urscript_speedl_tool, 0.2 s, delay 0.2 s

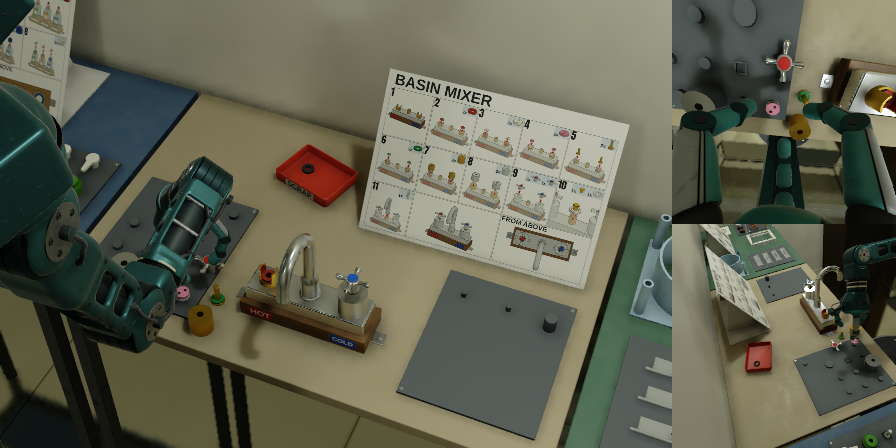R -239 1287 1121, 0 100 0, 70 0 -71, 59, tips 0 -45 153, 30 17 153, -29 17 153. Base. Camera 1383, 0 73 68, 100 0 0

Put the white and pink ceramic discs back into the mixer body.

speedl(in_tool([-0.034, -0.034, 0.058, 0.00, 0.00, 0.22]), a=5)
rq_move(186)
set_thumb([0.000, -0.011, -0.005])
set_index([-0.013, -0.008, -0.005])
set_middle([0.013, -0.008, -0.005])
set_base([0.000, 0.000, 0.00])
